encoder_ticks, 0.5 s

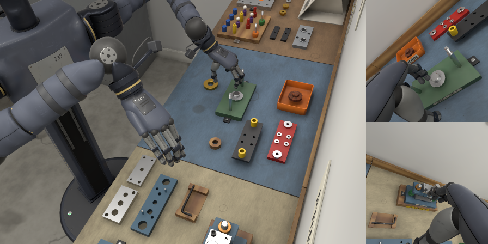R joints 103 10 -76 85 -115 97 -110, 573 37 312, 0 0 -100, 100 0 0, 96, tips 15 -12 123, 21 106 124, 4 106 125, -13 107 122, -28 104 102. L joints 95 111 -109 131 47 -56 57, 368 473 70, 2 1 -100, -92 -38 -2, 64, tips 15 -7 124, 23 -86 126, 6 -86 126, -10 -40 66, -22 -40 59. Torso joints 713. Camera 1002 -218 915, -54 40 -74, 68 73 -10
3219,2161,1188,3012,743,3151,799,96,15,-12,123,21,106,124,4,106,125,-13,107,122,-28,104,102,3132,3309,804,3544,2584,1415,2695,64,15,-7,124,23,-86,126,6,-86,126,-10,-40,66,-22,-40,59,713

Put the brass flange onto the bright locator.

3219,2160,1187,3009,743,3150,798,96,15,-12,123,21,106,124,4,106,125,-13,107,122,-28,104,102,3091,3489,757,3623,2534,1499,2631,64,15,-7,124,23,-86,126,6,-86,126,-10,-41,65,-21,-39,60,713
